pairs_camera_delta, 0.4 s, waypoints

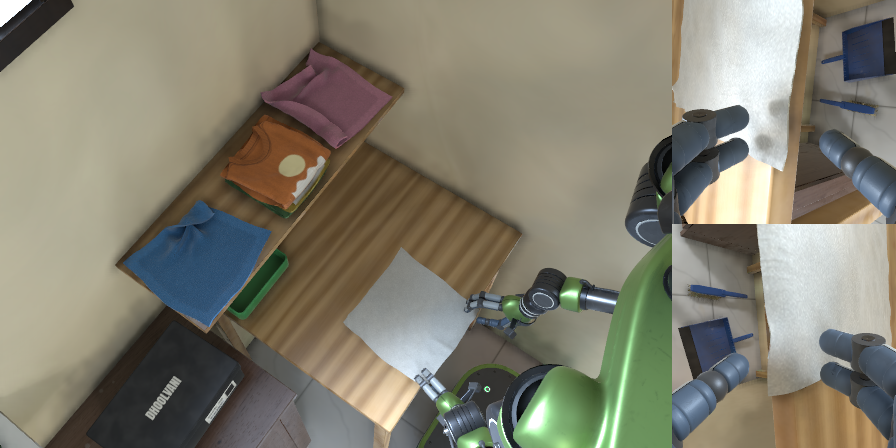R 359 228 1753, -75 14 64, -56 -66 -51, 44, tips 0 -31 145, 12 30 147, -12 30 146. L 228 391 1681, -38 -35 86, 55 66 51, 44, tips 0 31 145, 12 -30 146, -12 -30 147. Base. Camera 2493, -4 -44 -90

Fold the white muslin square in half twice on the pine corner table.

R: position x=-14 y=-17 z=+2 grip=+1 thumb thumb_x=+0 thumb_y=+0 thumb_z=+0 index index_x=+0 index_y=+0 index_z=+0 middle middle_x=+0 middle_y=+0 middle_z=+0 | L: position x=-16 y=-12 z=+0 grip=+1 thumb thumb_x=+0 thumb_y=+1 thumb_z=+0 index index_x=+0 index_y=+0 index_z=+0 middle middle_x=+0 middle_y=+0 middle_z=+0 | base forward=+0 left=+0 turn_left=+0.0
